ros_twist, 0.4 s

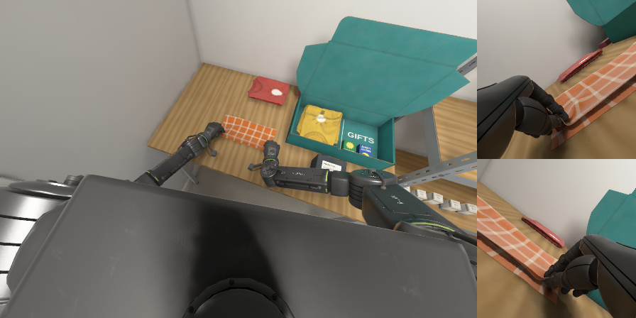R 494 -54 818, 54 9 -84, 84 -7 53, 0, tips 13 37 105, 20 42 105, 6 40 107, -11 38 102, -23 40 92. L 537 169 819, 48 -27 -84, -81 22 -54, 0, tips 10 -42 102, 19 -41 105, 0 -44 108, -11 -38 102, -23 -40 92. Base. Camera 111 11 1489, 40 7 -91, 18 -98 0

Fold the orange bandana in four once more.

right_twist: {linear: {x: -0.003, y: 0.001, z: 0.003}, angular: {x: 0.00, y: 0.00, z: 0.00}}
right_gripper: {position: 0.000}
right_thumb: {thumb_x: -0.002, thumb_y: -0.013, thumb_z: 0.008}
right_index: {index_x: 0.002, index_y: 0.007, index_z: 0.004}
right_middle: {middle_x: -0.001, middle_y: 0.005, middle_z: 0.002}
right_ring: {ring_x: 0.000, ring_y: 0.000, ring_z: 0.000}
right_little: {little_x: 0.000, little_y: 0.003, little_z: 0.000}
left_twist: {linear: {x: -0.002, y: 0.001, z: -0.003}, angular: {x: 0.00, y: 0.00, z: 0.00}}
left_gripper: {position: 0.000}
left_thumb: {thumb_x: -0.002, thumb_y: 0.016, thumb_z: 0.011}
left_index: {index_x: 0.002, index_y: -0.008, index_z: 0.005}
left_middle: {middle_x: -0.001, middle_y: -0.007, middle_z: 0.003}
left_ring: {ring_x: 0.000, ring_y: 0.000, ring_z: 0.000}
left_little: {little_x: 0.000, little_y: -0.003, little_z: 0.000}
cmd_vel: {linear: {x: 0.000, y: 0.000}, angular: {z: 0.000}}
